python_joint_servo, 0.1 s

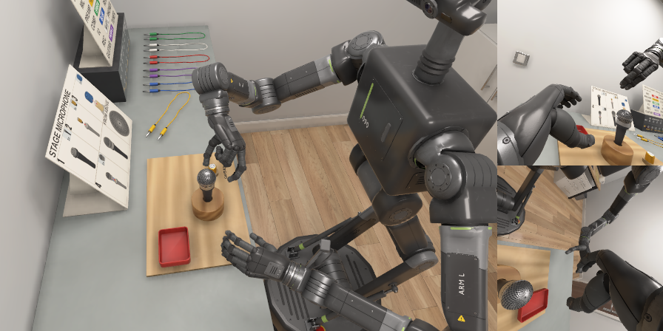R joints 53 16 -32 97 -97 98 90, 453 -11 264, 42 37 -83, -74 67 -8, 64, tips 15 8 124, 24 86 126, 7 87 125, -10 40 66, -21 39 60. L joints 12 56 -55 111 73 32 21, 416 128 156, 44 -86 -25, -77 -22 -59, 74, tips 15 -2 124, 21 -92 125, 4 -92 125, -12 -92 122, -28 -92 108. Torso joints 373. Base. Camera 525 587 951, -16 -65 -74, -98 18 5
right.servo_j([0.923, 0.277, -0.555, 1.685, -1.700, 1.715, 1.569])
right.gripper.move(0.064)
right.move_thumb(0.015, 0.008, 0.124)
right.move_index(0.024, 0.086, 0.126)
right.move_middle(0.007, 0.087, 0.125)
right.move_ring(-0.010, 0.040, 0.066)
right.move_little(-0.021, 0.039, 0.060)
left.servo_j([0.210, 0.972, -0.965, 1.931, 1.266, 0.550, 0.364])
left.gripper.move(0.074)
left.move_thumb(0.015, -0.002, 0.124)
left.move_index(0.021, -0.092, 0.125)
left.move_middle(0.004, -0.092, 0.125)
left.move_ring(-0.012, -0.092, 0.122)
left.move_little(-0.028, -0.092, 0.108)
torso.move(0.373)
base.move(0.000, 0.000, 0.000)

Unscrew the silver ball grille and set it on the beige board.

right.servo_j([0.995, 0.348, -0.611, 1.615, -1.653, 1.722, 1.901])
right.move_index(0.024, 0.087, 0.126)
right.move_little(-0.021, 0.039, 0.059)
left.servo_j([0.140, 0.711, -0.911, 1.942, 1.609, 0.507, 0.154])
left.move_little(-0.028, -0.094, 0.108)
